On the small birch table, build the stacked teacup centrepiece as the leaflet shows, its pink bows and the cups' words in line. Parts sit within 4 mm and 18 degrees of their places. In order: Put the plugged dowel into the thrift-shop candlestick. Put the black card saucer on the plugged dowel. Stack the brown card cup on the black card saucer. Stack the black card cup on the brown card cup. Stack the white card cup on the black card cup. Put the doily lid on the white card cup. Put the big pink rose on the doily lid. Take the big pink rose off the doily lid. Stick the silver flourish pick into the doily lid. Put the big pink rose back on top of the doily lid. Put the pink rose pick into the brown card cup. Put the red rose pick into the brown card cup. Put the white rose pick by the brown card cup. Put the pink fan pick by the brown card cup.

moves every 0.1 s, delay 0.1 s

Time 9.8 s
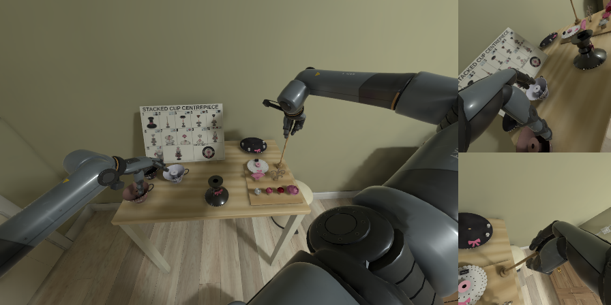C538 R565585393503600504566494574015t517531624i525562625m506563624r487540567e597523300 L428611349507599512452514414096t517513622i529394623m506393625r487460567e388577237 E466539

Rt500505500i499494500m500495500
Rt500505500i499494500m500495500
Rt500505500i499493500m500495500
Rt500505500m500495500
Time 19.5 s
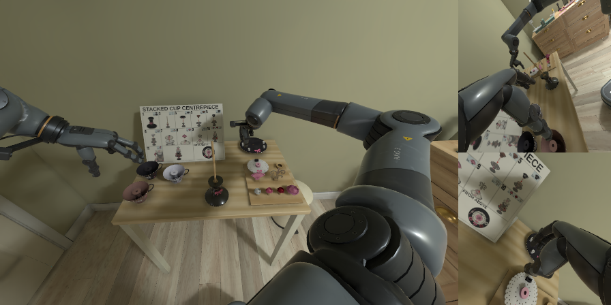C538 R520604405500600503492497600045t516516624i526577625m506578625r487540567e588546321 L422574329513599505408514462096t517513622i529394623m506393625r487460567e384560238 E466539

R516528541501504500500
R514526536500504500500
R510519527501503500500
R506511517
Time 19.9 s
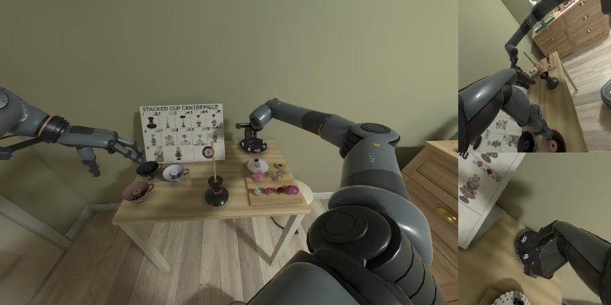C538 R527616422500600503498497600046t516515624i526578625m506578625r487540567e581555326 L422574329513599505409514462096t517513622i529394623m506393625r487460567e384560237 E466539

R502504508501501500500
R500501502
hold
hold
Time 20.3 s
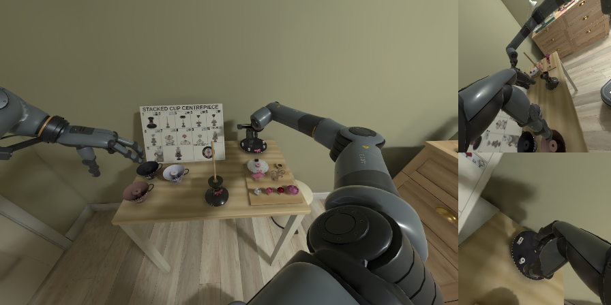C538 R528618425500600504499496600046t516515624i526578625m506578625r487540567e580557327 L422574329513599505409514462096t517513622i529394623m506393625r487460567e384560238 E466539

R499506499
R499514499
R499520499500499500500
R500522499
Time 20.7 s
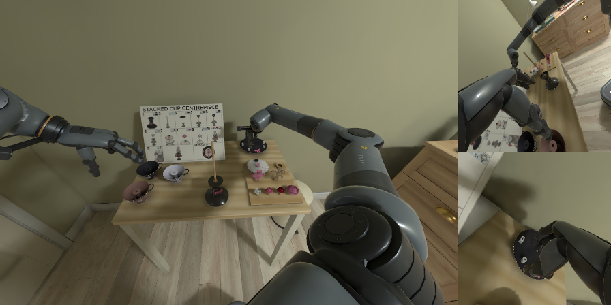C538 R528622425500600504499496600046t516515624i526578625m506578625r487540567e579559327 L422574329513599505409514462096t517513622i529394623m506393625r487460567e384560238 E466539

R500517500
R500511500
R500505500
hold
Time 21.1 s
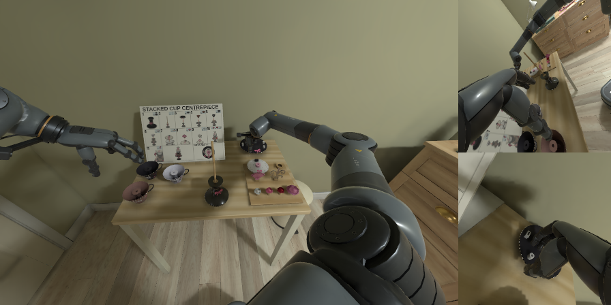C538 R528629425500600504499496600046t516515624i526578625m506578625r487540567e578561327 L422574329513599505409514462096t517513622i529394623m506393625r487460567e384560238 E466539

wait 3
R500500500
R500501500
R500503500
R500503500
R500503500
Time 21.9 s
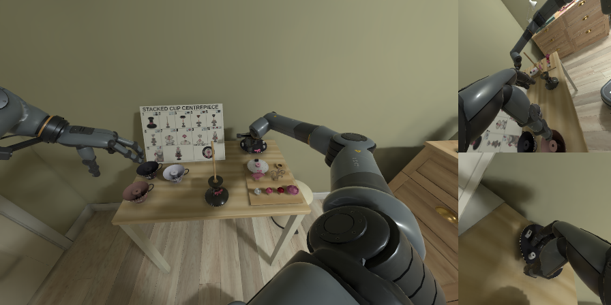C538 R528630425500600504499496600046t516515624i526578625m506578625r487540567e578561328 L422574329513599505409514462096t517513622i529394623m506393625r487460567e384560238 E466539

R500503500
R500500500
hold
hold
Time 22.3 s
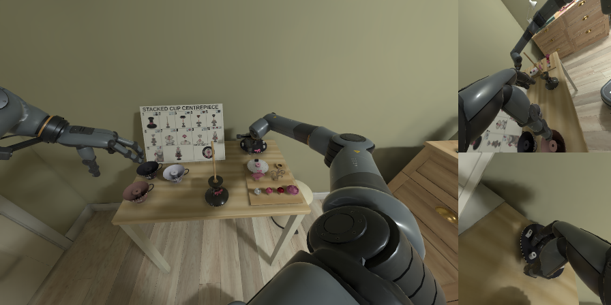C538 R528630425500600504499496600046t516515624i526578625m506578625r487540567e578562328 L422574329513599505409514462096t517513622i529394623m506393625r487460567e384560238 E466539

hold
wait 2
Rt500502500i500499500m500499500
R500500499i500498500m500498500
R500499499t500502500i500499500m500499500
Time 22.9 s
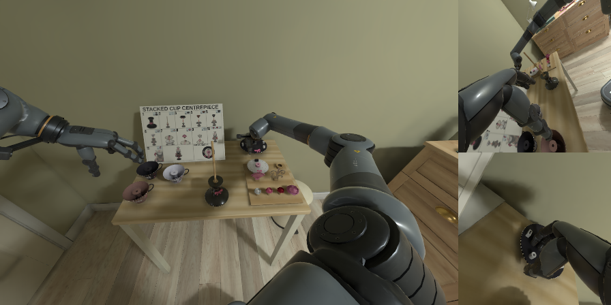C538 R528630425500600504499496600045t516516624i526577625m506577625r487540567e578561328 L422574329513599505409514462096t517513622i529394623m506393625r487460567e384560238 E466539

Rt500507500i499494500m500494500
Rt500512500i499489500m500489500
Rt500513500i499487500m500488500
Rt501503499i500498499m500498499
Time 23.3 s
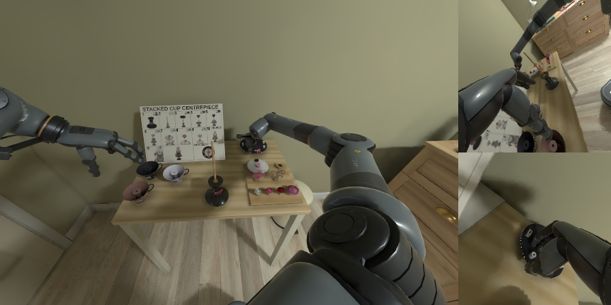C538 R528630425500600504499496600028t516525624i526569625m506569625r487540567e578561328 L422574329513599505409514462096t517513622i529394623m506393625r487460567e384560238 E466539

Rt501504499i500497499m500498499r500500498
Rt500503499i500498500m500498500r500500497
Ri500496500
Rt500502500m500497500r500500502
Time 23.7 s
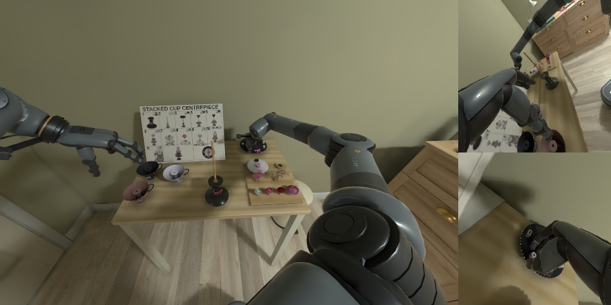C538 R528630425500600504499496600018t517530623i525564625m506565624r487540565e578561328 L422574329513599505409514462096t517513622i529394623m506393625r487460567e384560238 E466539

Rt500501500m500499500r500500502
Rt500501500r500501500
Rt500499500r500500501
Rt500501500i500499500m500499500r500500499
Rt500499500i500501500m500501500r500500501
Rt500502500i500499500m500499500r500500499
Rr500500499
Ri500499500r500500498
Rt500498500r500500501
Rt500498500r500500502
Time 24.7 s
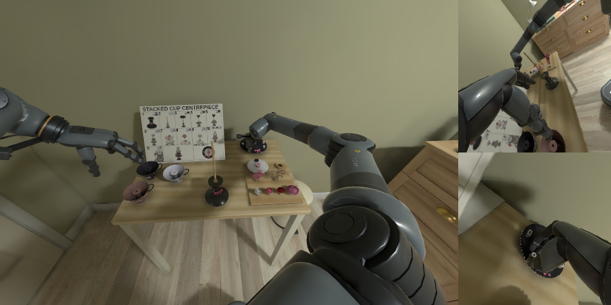C538 R528630425500600504499496600014t517532623i525562624m506562624r487540566e578561328 L422574329513599505409514462096t517513622i529394623m506393625r487460567e384560238 E466539

Ri500501500
Rt500504500i500496500m500495500
Rt500504500
Rm500495500
Rt500503500i500496500m500495500
Rt500499500i500496500m500495500
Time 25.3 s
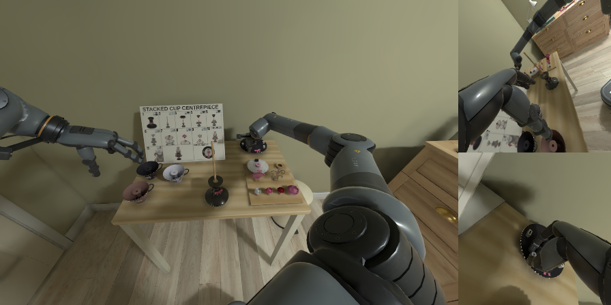C538 R528630425500600504499496600007t517535623i525558624m506558625r487540567e578561328 L422574329513599505409514462096t517513622i529394623m506393625r487460567e384560238 E466539

Ri500495500m500500499
Rt501506498i500499499m500498498
Rt502516495i500496498m500495497r500500497
Rt502522492i500494496m500492496
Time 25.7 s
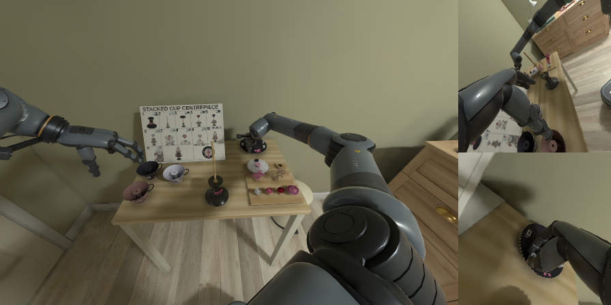C538 R528630425500600504499496600005t517534623i524556625m506556624r487540567e578561328 L422574329513599505409514462096t517513622i529394623m506393625r487460567e384560238 E466539

Rt501515495i499493497m500493497r500500497
Rr500500497
Rr500500497
Rr500500497
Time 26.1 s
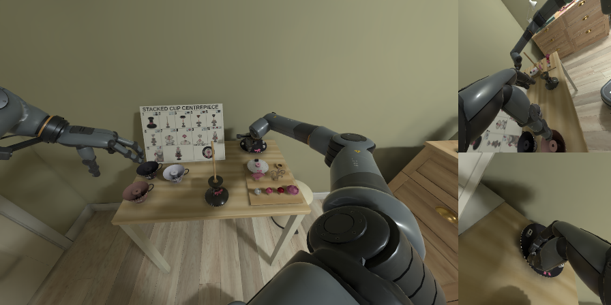C538 R528630425500600504499496600002t517537623i524557624m506556624r487541562e578561328 L422574329513599505409514462096t517513622i529394623m506393625r487460567e384560238 E466539

Rr500500497
hold
R500496500r500501497
R500491500
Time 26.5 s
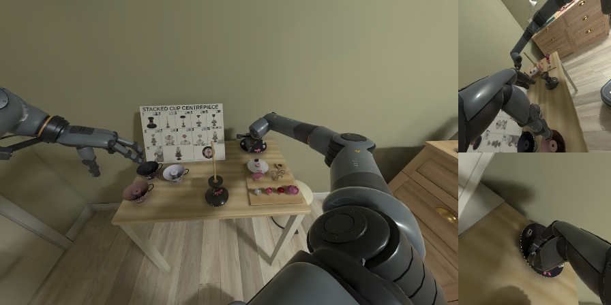C538 R528630425500600504499496600002t517537623i524557624m506556624r487541559e578561327 L422574329513599505409514462096t517513622i529394623m506393625r487460567e384560238 E466539

R499482497
R496473493r500501499
R491466485500499500500
R485463476501497500500
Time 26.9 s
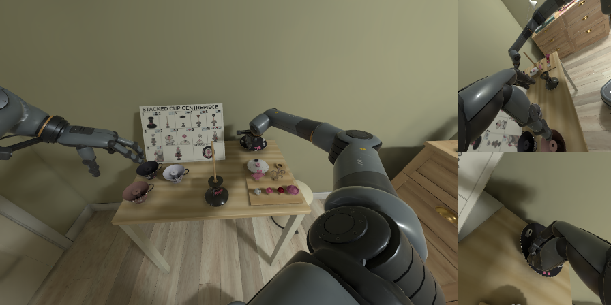C538 R527621423500600504499496600002t517537623i524557624m506556624r487542557e581556326 L422574329513599505409514462096t517513622i529394623m506393625r487460567e384560238 E466539

R482462471501496500500t501514495i499492497m500492496r500501500
R481461469500497499500t502516494i499491497m500491496
R480460468500497499500t502519493i499490496m500490495
R481461469501497500500t502520492i499489496
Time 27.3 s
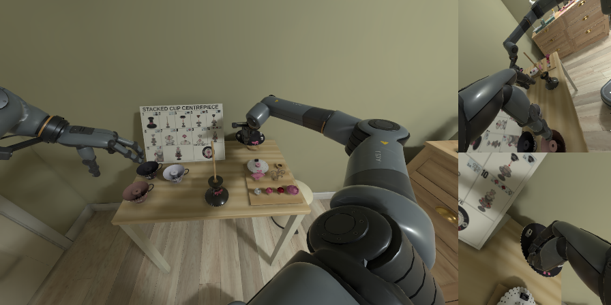C538 R519604410500600506494494600002t517537623i524556624m506555624r486543557e586546322 L422574329513599505409514462096t517513622i529394623m506393625r487460567e384560238 E466539

R481461469501496500500m500490495
R481461469500496499500
R480461469500497499500
R480461469500497500500
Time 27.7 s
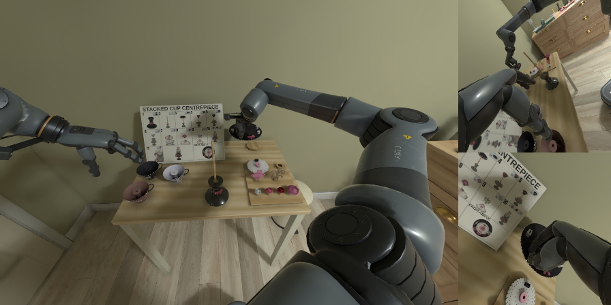C538 R511587397501600508488493599002t517538623i524556624m506555624r486543557e588539319 L422574329513599505409514462096t517513622i529394623m506393625r487460567e384560238 E466539

R481460469501496500500
R481461469501496499500
R481461469500497499500
R480462469500497499500
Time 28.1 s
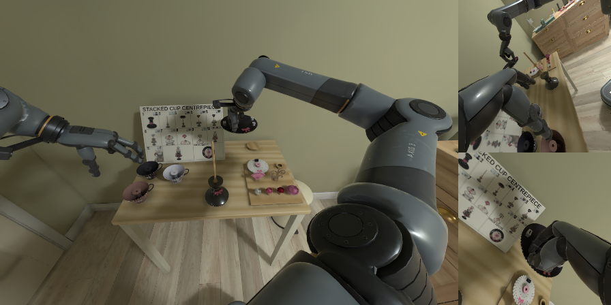C538 R502570383501600509483491598002t517538623i524556624m506555624r486543557e588536319 L422574329513599505408514462096t517513622i529394623m506393625r487460567e384560238 E466539

R480468467501497499500
R482474463501497500500
R483483458500496500500
R483491454501496499500
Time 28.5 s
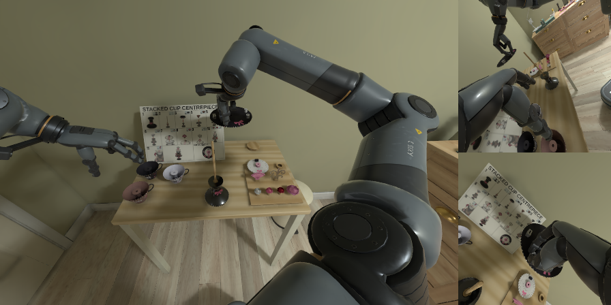C538 R494557368501599511479489597002t517538623i524556624m506555624r486543557e584534321 L422574329513599505409514462096t517513622i529394623m506393625r487460567e384560238 E466539

R484497451501497499500
R484499450501497499500
R484499451500497500500
R484499453500497500500
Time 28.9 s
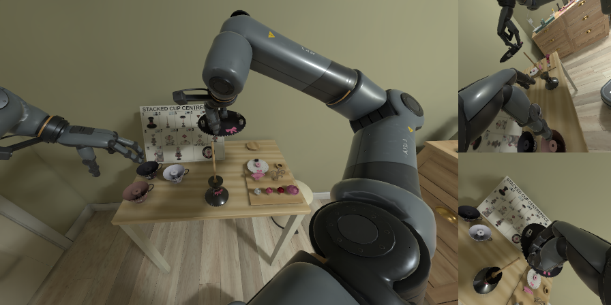C538 R487555346501599513474488596002t517538623i524556624m506555624r486543557e578535326 L422574329513599505408514462096t517513622i529394623m506393625r487460567e384560238 E466539

R488500462500497499500e479496511
R492500474500498499500e487491505
R496500486e493491501
Re498496500
